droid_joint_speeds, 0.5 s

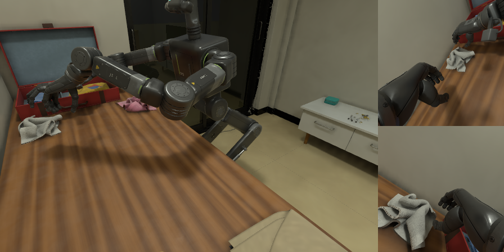R joints 86 36 -78 83 14 -49 71, 757 -182 85, 56 0 -83, 83 0 56, 42, tips 15 18 124, 21 75 125, 4 76 125, -13 76 122, -27 78 109. L joints 92 26 -61 80 65 -69 15, 664 61 152, 13 -8 -99, -82 56 -15, 36, tips 15 -21 124, 21 -72 125, 4 -72 125, -12 -73 122, -27 -75 109. Torso joints 167. Base. Camera 655 866 471, -47 -72 -51, -84 54 0

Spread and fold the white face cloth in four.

[-0.14, -0.13, 0.03, -0.15, -0.41, -0.03, 0.28, 0.56, 0.000, 0.000, 0.000, 0.000, 0.000, 0.000, 0.000, 0.000, 0.000, 0.000, 0.000, 0.000, 0.000, 0.000, 0.000, 0.00, 0.00, 0.00, 0.00, 0.00, 0.00, 0.00, 0.62, 0.000, 0.000, 0.000, 0.000, 0.000, 0.000, 0.000, 0.000, 0.000, 0.000, 0.000, 0.000, 0.000, 0.000, 0.000, 0.000, 0.000, 0.000, 0.000]
